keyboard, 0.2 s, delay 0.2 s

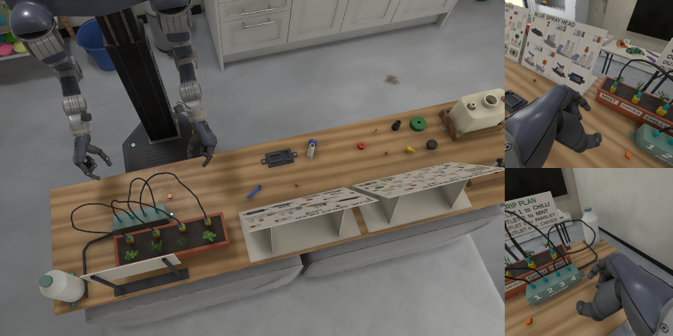R -516 1234 554, 61 71 -37, -52 0 -86, 29, tips 15 16 124, 15 77 126, 7 43 74, -10 40 66, -21 39 59. L -187 1233 596, -36 71 -61, -86 0 51, 30, tips 15 -16 124, 15 -77 125, 6 -44 75, -10 -40 66, -22 -39 59. Base. Camera 2206, 1 91 42, 100 -1 0

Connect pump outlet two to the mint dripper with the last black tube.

esc
